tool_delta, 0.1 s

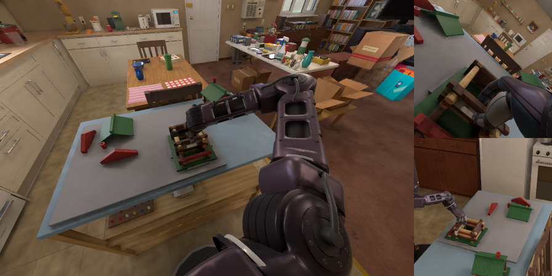R -73 437 424, 1 100 -1, -35 1 94, 25, tips 12 21 104, 19 58 105, 5 58 105, -8 34 50, -18 33 45. Base. Head -42 45. Camera 1358, 0 71 70, 100 0 0

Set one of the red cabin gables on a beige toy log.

R500500492500500500501t500500500i500501500m500500500r500500503l501499502 B500500500 E500500
